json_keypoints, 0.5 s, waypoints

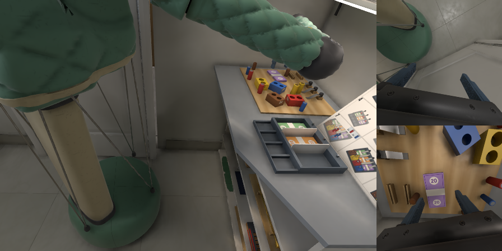R 847 -452 863, 0 2 -100, -83 56 1, 76. L 14 352 656, 0 0 -100, 0 100 0, 110. Base. Camera -295 -707 1306, 61 44 -65, 63 -77 7
{"right": {"points": [846.7, -454.5, 982.7, 887.1, -478.6, 862.3, 807.5, -425.4, 863.1]}, "left": {"points": [14.6, 351.9, 776.1, 14.3, 417.3, 656.3, 14.3, 287.3, 655.9]}, "base": [0.0, 0.0, 0.000]}

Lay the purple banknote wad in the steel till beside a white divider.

{"right": {"points": [883.3, -430.7, 953.6, 919.8, -462.1, 833.7, 847.5, -399.4, 833.5]}, "left": {"points": [14.5, 351.8, 776.1, 14.2, 417.2, 656.3, 14.3, 287.2, 655.9]}}
